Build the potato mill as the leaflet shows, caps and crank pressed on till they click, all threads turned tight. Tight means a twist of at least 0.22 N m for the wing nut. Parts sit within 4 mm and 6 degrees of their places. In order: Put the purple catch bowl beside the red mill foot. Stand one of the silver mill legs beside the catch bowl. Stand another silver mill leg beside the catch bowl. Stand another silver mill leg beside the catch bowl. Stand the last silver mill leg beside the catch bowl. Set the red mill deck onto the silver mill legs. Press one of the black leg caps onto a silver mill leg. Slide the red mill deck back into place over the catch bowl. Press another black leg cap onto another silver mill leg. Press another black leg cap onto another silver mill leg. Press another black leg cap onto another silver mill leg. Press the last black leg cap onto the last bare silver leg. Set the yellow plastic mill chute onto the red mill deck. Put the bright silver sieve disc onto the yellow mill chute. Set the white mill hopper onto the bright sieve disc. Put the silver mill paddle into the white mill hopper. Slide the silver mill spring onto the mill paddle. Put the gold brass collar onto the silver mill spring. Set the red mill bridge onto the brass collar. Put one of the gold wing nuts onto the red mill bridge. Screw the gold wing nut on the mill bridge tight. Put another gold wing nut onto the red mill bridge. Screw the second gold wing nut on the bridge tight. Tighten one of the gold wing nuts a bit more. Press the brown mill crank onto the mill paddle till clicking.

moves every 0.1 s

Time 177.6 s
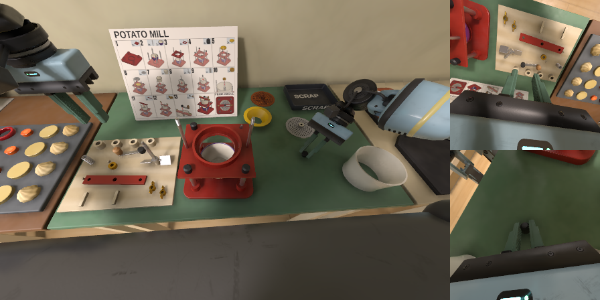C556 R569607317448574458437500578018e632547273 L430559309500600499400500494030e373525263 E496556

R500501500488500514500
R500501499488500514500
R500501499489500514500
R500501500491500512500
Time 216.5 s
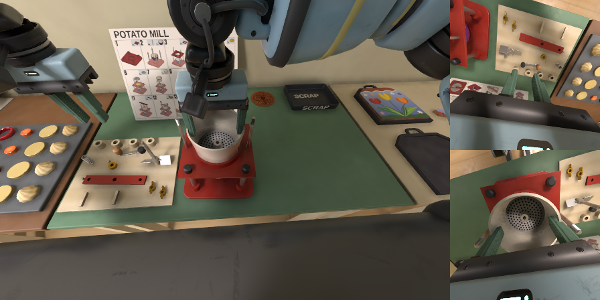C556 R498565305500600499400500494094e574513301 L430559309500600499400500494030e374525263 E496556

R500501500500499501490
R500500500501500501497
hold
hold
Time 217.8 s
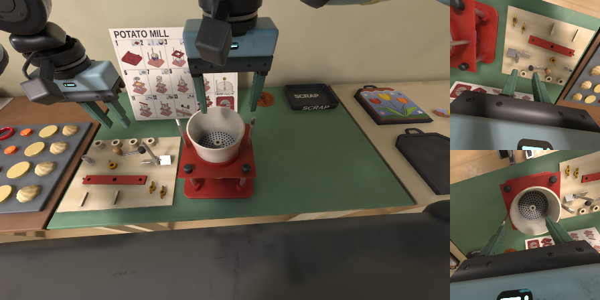C556 R507548306500600500400500496081e580505298 L442566310500600499400500494030e378526268 E496556

R551499504500503500500 L521535501
R551500503500503500500 L509528501e502510504
R550502503500503499500 L501516500e498504499
R550503503499503499500 L499505499
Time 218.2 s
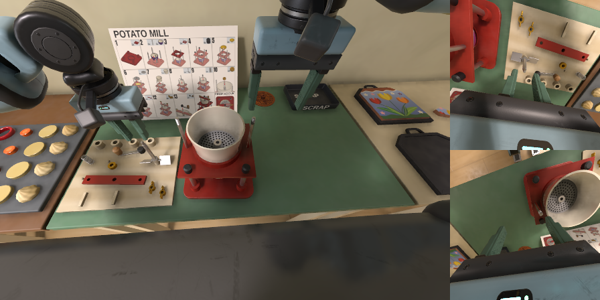C556 R530549307500600500400500500081e601509292 L445576310500600500400500494030e380530271 E496556

R551505504499503500500e542511480
R552506504500503500500e541511477
R550508503500503499500e538513476
R549510503500503499500
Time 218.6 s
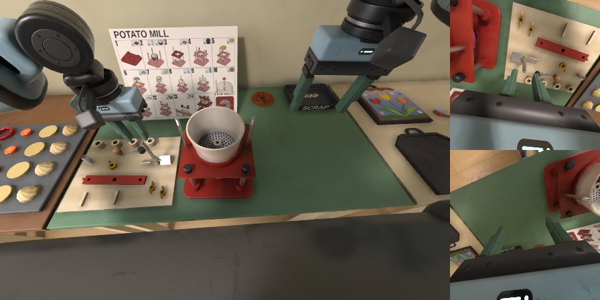C556 R552552309500600500400500505081e619515283 L445577310500600500400500494030e380530271 E496556

R550510504500503500500
R551511504500503500500
R550511503500503499500
R548510503500503499500
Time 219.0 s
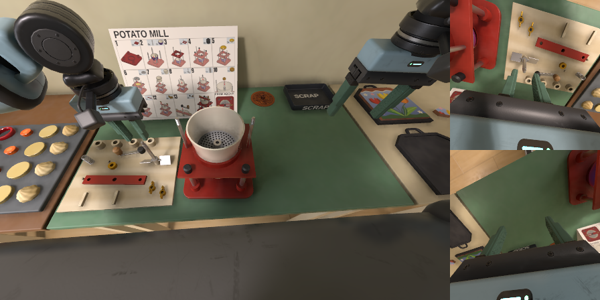C556 R574557310500600500400500509081e633523270 L445576310500600500400500494030e380530271 E496556

R538508502e517508476
R528506502500502500500
R514503501
hold
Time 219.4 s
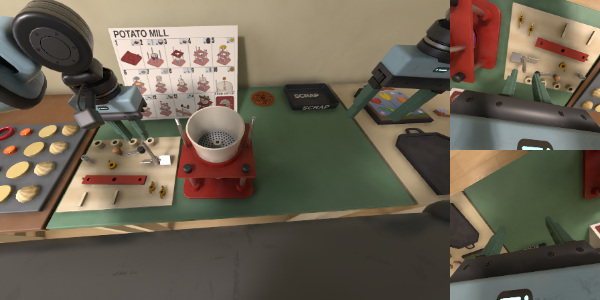C556 R584559311500600500401500512081e638526262 L445576310500600500400500494030e380530271 E496556

hold
hold
L501508500
L502517500
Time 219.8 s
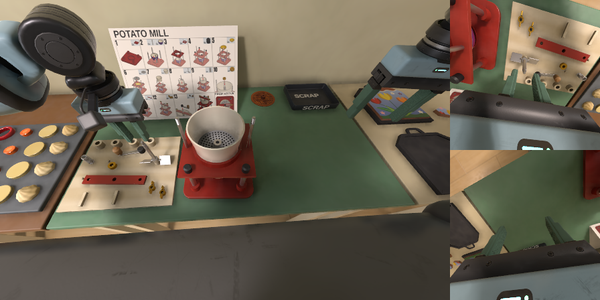C556 R584559311500600500401500512081e638526262 L445579310500600499400500494030e380531271 E496556

R500500501 L502525500
L500528500
R500500500 L500525500
L500518500
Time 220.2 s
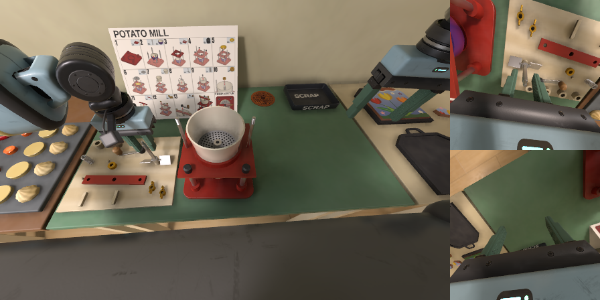C556 R584559311500600500401500512081e638526262 L446589310500600499400500494030e380536272 E496556

L500509500
hold
hold
L500499500500499500469
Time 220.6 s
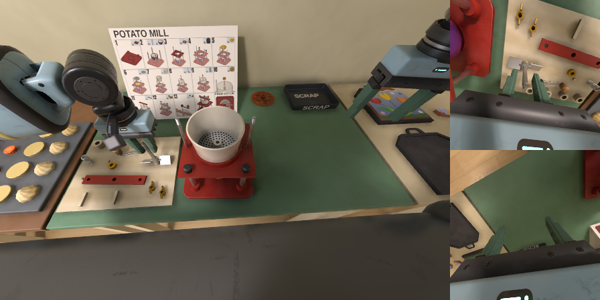C556 R584559311500600500401500512081e638526262 L446591310500600500400500494029e380538272 E496556

hold
hold
hold
hold
hold
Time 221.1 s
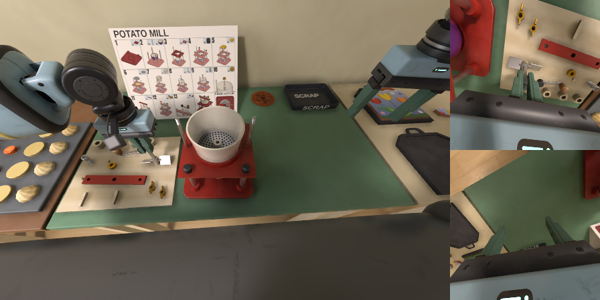C556 R584559311500600500401500512081e638526262 L446591310500600500400500493009e380537272 E496556

L501487500
L502472500
L507459500e506477504
L512451499500501500500
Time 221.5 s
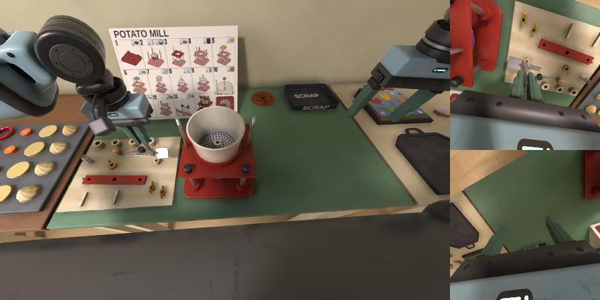C556 R584559311500600500401500512081e639526262 L448577310500600500400500493009e381533272 E496556

L515449499
L516451499
L517449499
L517450498e519465505
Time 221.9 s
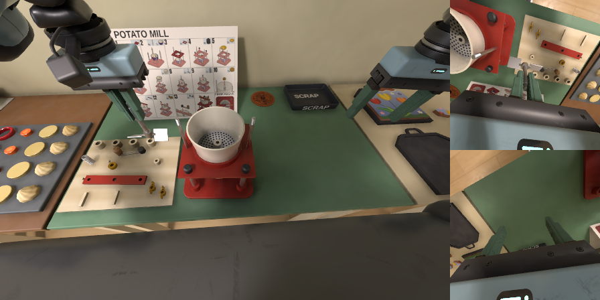C556 R584559311500600500401500512081e638526262 L455555310500600500400500494009e387522277 E496556

L517450499500501500500e520459501
L519451499e521466502
L527460498e527474507
L537472497
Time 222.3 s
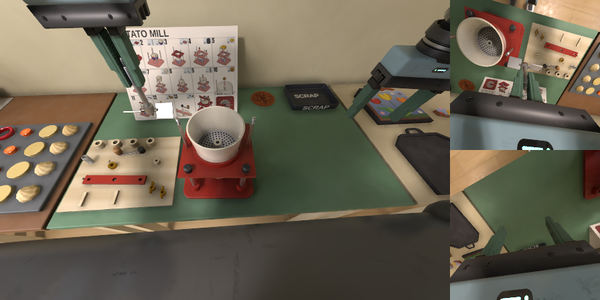C556 R584559311500600500401500512081e639526262 L465536309500600500400500495009e398506278 E496556

L546485497500501500500
L552495496
L552501496500501500500
L549506496501501500500e540494511
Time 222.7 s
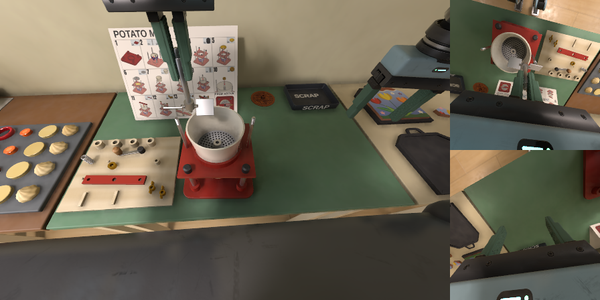C556 R584559311500600500401500512081e638526262 L488534307500600499400500496009e415501285 E496556

L539522497501501500500e527502509
L525536498e515512510
L511540499e502518509
L502537500e497517507
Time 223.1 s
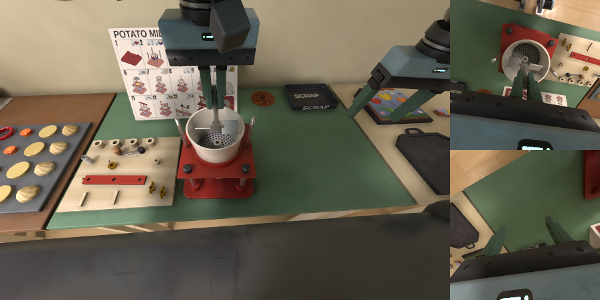C556 R584559311500600500401500512081e638526262 L497549306500600500400500497009e424505289 E496556

L499529500e495514505
L500519500e497509503
L500509500
hold
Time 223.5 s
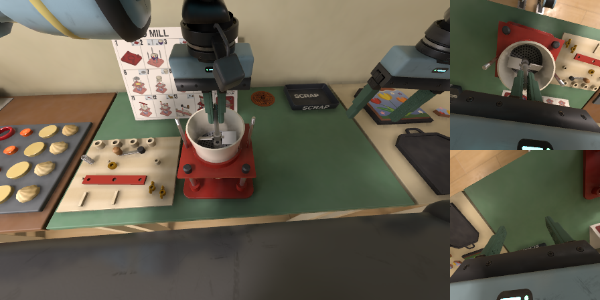C556 R584559311500600500401500512081e638526262 L497556307500600500400500497009e423510290 E496556

hold
hold
L500500500
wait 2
L500501499
L500503499500501500500
L500504499500502500500
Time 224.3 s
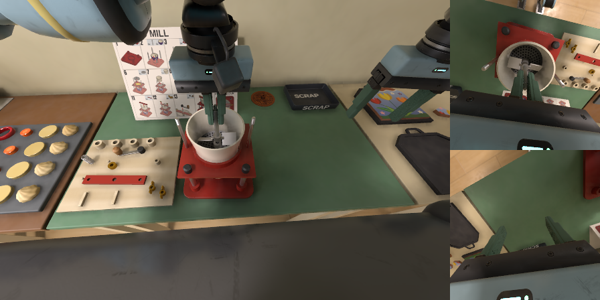C556 R584559311500600500401500512081e638526262 L497557306500600500400500498009e423510291 E496556

L500505499
L500505499
L500505500
L500505500
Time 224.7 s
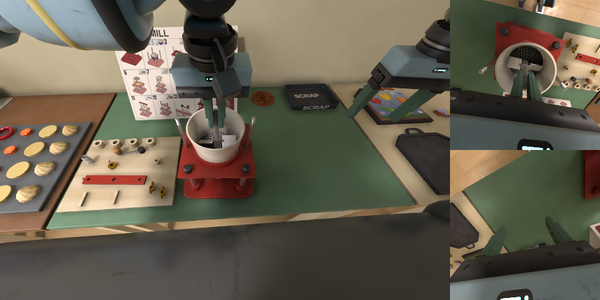C556 R584559311500600500401500512081e638526262 L497559306500600500400500499009e422511291 E496556

L500505500
L500504500
hold
hold
L500500500
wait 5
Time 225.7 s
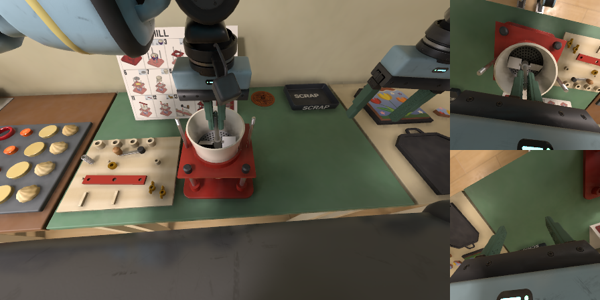C556 R584559311500600500401500512081e638526262 L497560306500600500400500499009e422512291 E496556

L500500500500500500513
hold
hold
hold
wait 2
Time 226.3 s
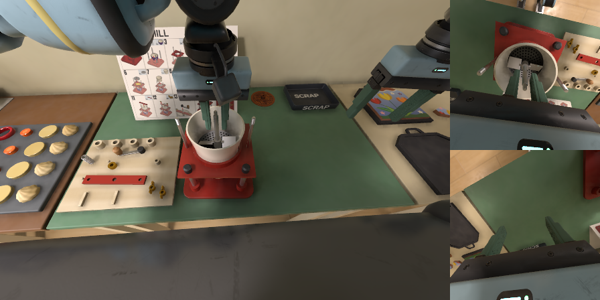C556 R584559311500600500401500512081e638526262 L497560306500600500400500499022e422512291 E496556

L500487500
L499473500
L491466500500500499500
L479468501499499499503
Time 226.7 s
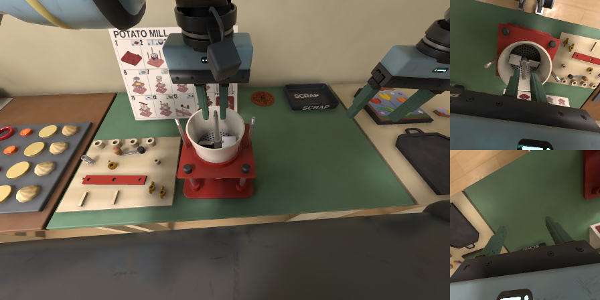C556 R584559311500600500401500512081e638526262 L495551306500600500400500499022e421508289 E496556

L464482502
L453499502e460504487
L449509502e455508484
L450512502
